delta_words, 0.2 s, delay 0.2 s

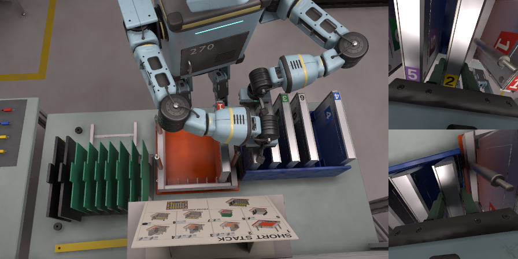R 246 1140 373, 0 100 0, -100 0 -5, 35. L 237 1141 550, 0 100 0, -100 0 -5, 35. Base. Camera 2119, 1 93 37, 100 -1 0

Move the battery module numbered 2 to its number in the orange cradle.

R up 20 away 1 tipaway 0 close 35 L up 20 tipaway 0 close 35 B500500500
